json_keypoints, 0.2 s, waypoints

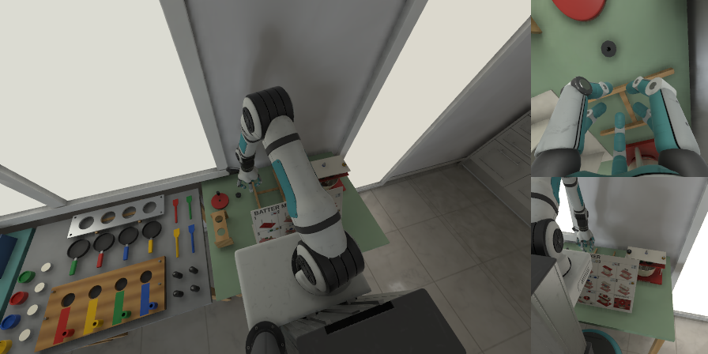R 564 92 906, 0 -1 -100, 23 -97 1, 45, tips 0 -30 147, 29 -10 147, 18 25 146, -17 25 146, -29 -9 146. Base. Camera 11 168 1794, 54 -16 -83, -28 -96 0
{"arm": {"points": [564.1, 92.6, 1026.3, 556.2, 123.4, 906.1, 571.2, 60.2, 906.5], "thumb": [0.0, -30.2, 146.9], "index": [28.8, -9.8, 146.8], "middle": [18.2, 24.9, 146.3], "ring": [-17.5, 24.9, 146.4], "little": [-29.1, -8.7, 146.2]}, "base": [0.0, 0.0, 0.000]}

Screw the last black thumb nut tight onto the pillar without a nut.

{"arm": {"points": [571.9, 137.8, 1004.2, 563.0, 169.1, 884.3, 580.2, 106.5, 884.2], "index": [29.4, -9.4, 146.4], "middle": [18.2, 25.0, 146.2], "ring": [-17.5, 24.8, 146.4], "little": [-29.2, -8.9, 146.2]}, "base": [0.1, -0.1, 0.000]}
